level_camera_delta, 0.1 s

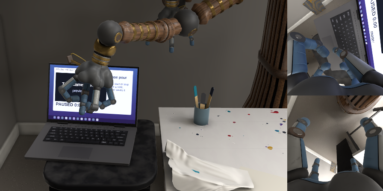R 138 561 1806, 0 100 0, 1 0 -100, 195, tips 0 -110 179, 109 0 179, 0 109 179, -109 0 179. L -199 602 1145, -34 93 -13, -35 0 94, 15, tips 0 0 179, 35 0 132, 0 -34 132, -34 0 132. Camera 737, 1 43 90, 100 -1 0

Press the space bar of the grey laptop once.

R501501500500500500500 L500501500500500500501t500500500i500500500m500500500r500500500
